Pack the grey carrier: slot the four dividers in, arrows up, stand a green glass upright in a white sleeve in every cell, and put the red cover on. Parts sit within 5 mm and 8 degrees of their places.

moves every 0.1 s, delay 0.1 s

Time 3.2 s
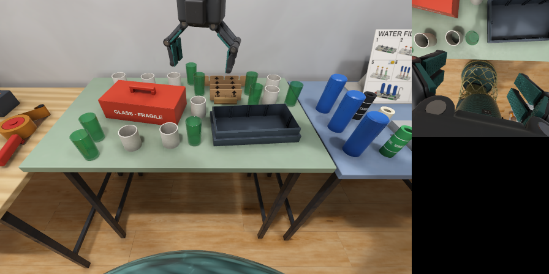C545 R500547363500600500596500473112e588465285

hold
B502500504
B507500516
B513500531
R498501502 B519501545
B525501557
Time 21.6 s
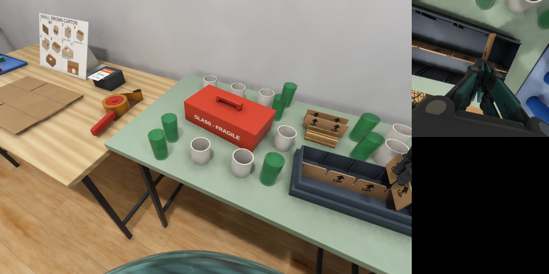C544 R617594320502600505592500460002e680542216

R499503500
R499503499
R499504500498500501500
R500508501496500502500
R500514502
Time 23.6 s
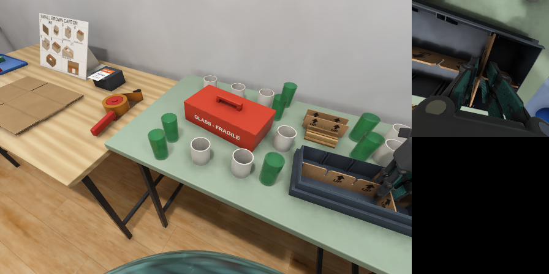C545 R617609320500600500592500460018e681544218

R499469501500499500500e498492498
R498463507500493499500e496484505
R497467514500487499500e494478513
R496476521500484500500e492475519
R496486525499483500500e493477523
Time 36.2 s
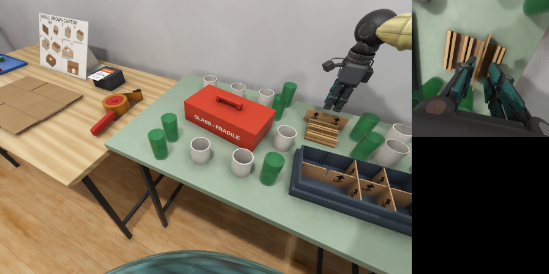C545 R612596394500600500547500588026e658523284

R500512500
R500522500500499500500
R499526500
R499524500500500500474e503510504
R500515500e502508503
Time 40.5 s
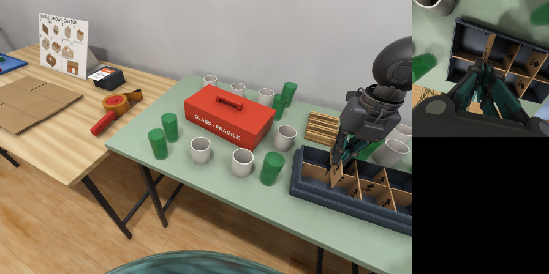C545 R585593334500600499592499460002e662505247

R499504499506500498500
R499504499
R499504500
R500505499
R500504498
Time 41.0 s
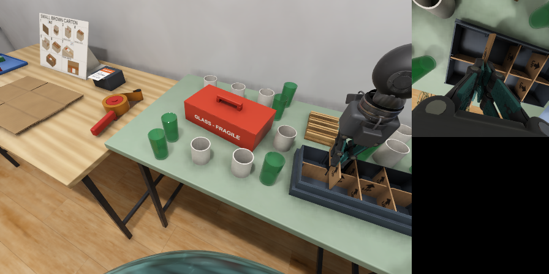C545 R585595334502600505592500460002e663505246

R499504499498500501500
R500507502496500501500
R500514502496500501500
R500519501498500501500e503508511
R500521501e504509510
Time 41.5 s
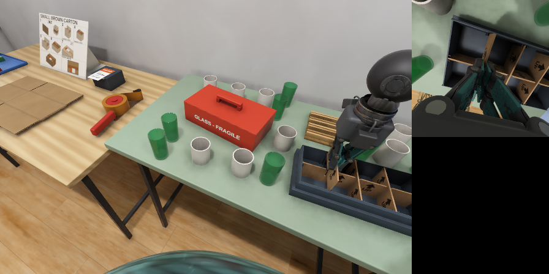C545 R585600334501600500592499460002e663507250

R500521501e502507508
R499517500e501505506
R499510499
R500505500
hold
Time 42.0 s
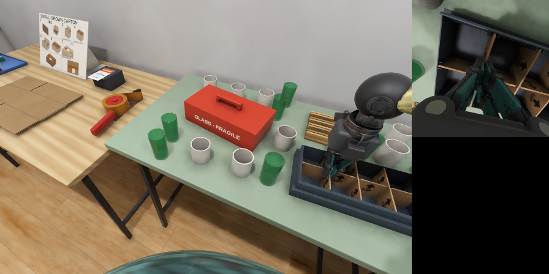C544 R585609334500600500592500460002e664510253

hold
R499500500500500500512
hold
hold
hold
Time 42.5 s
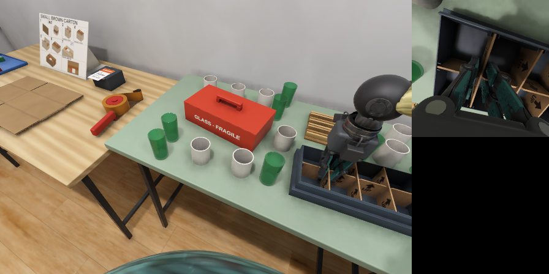C545 R585609334500600500592500460018e663509253

R500499499
R500489500
R500473500
R498466502500496500500e498493490
R496469505500489500500e498496497
R495478510500484500500e497497505
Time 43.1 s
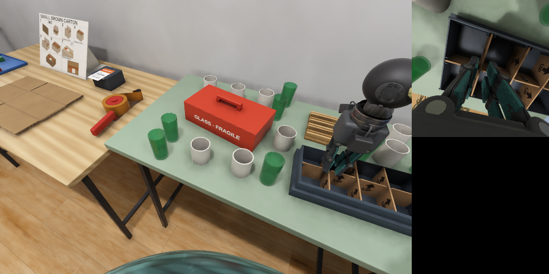C544 R585598335500600500594500465018e663507250

R494484513500482500500e495497510
R492489514500481500500e494498514
R492493515500481500500e494499516
R492496516500481500500e495500517
R492499515500481500514e495501518
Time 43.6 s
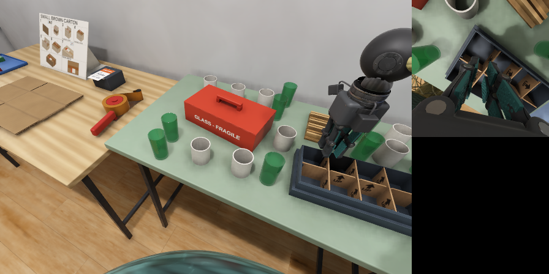C545 R581591342500600500600500499018e660506257

R491501515500482500500e495502518
R491502515500482500527e495503518
R492502515500481500500e496503517
R492502515500481500515e496503517
R492502515501482500500e496504517
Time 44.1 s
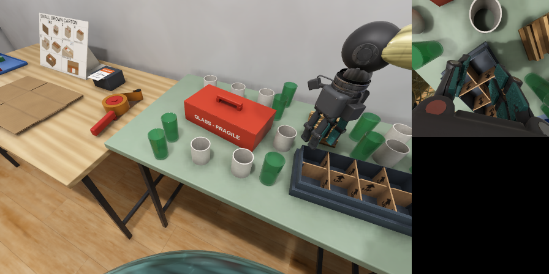C545 R577592350500600499594500534050e657507267

R492503516501482500516
R492502516500481500500
R491502515500481500507
R492502515500482500500
R492503515500482500500e496508516
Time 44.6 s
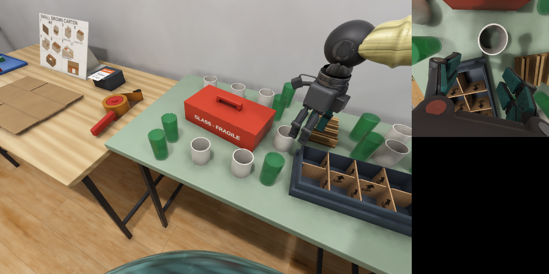C545 R573593359500600499576500565078e654509276

R492502516501482500500
R492503515501482501500
R491501514500483501500
R492502513500484500500
R494502511500487500500e497505512
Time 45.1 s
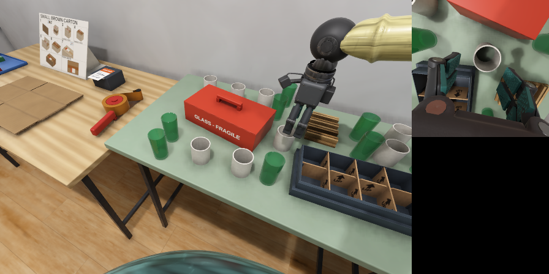C544 R568594367500600499550501586078e651511285

R496501508500491500500e498505509
R498501505501495500500e499503505
hold
R499499500
hold
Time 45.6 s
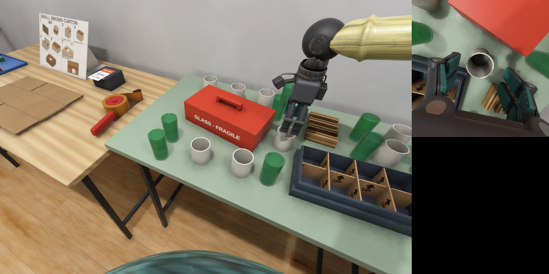C545 R567595370500600500540500592078e651513287

hold
R499506500
R499516500
R499523500
R499524499500500500480e501510507
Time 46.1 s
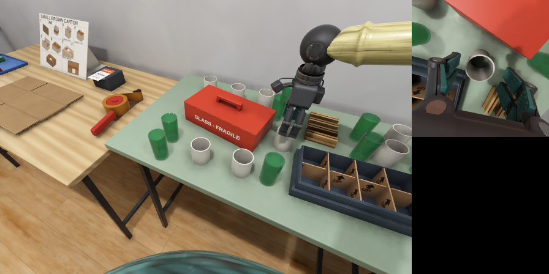C545 R567601370500600500540500592078e650515289

R499517499500500500500
hold
R500499500
hold
R500498500
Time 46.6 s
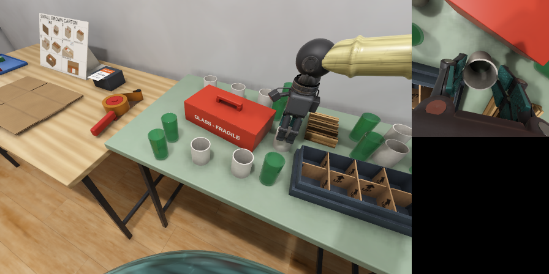C545 R567605370500600500540500592058e651516290

hold
hold
R500497500
R500485500
R499472500e499491493
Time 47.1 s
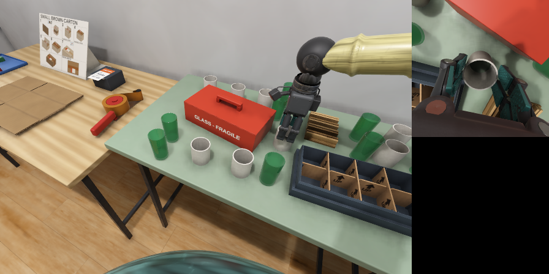C545 R567602370500600500540500592058e651515289

R499463496e499488489
R501461491e501487484
R504468481e506490479
R505478470e511494474
R507489461e516498469
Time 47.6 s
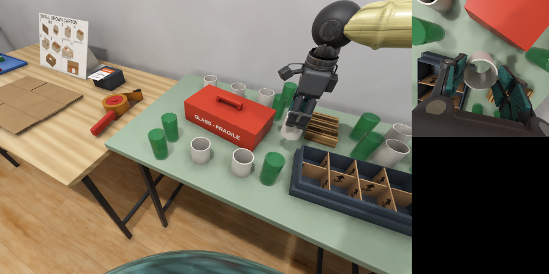C545 R568586364500600500540500592058e652510282

R508496455e519502466
R509500452e520505464
R508501453e519507465
R507503458e516509470
R506504465e513509475
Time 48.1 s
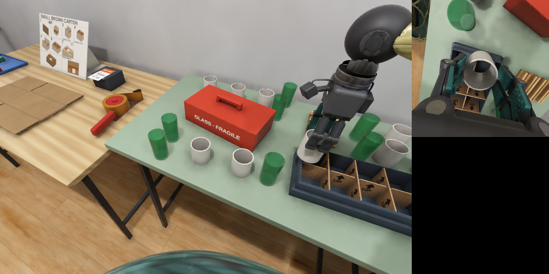C544 R572584338500600501540499592058e663513260

R504504474e509507482
R503503483e506505488
R501502492
hold
hold
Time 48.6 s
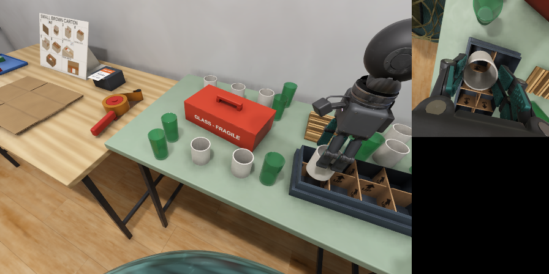C545 R574585329500600500540500592058e666515254

R499500500
hold
R499504500
R498510500
R498517500
R499524499
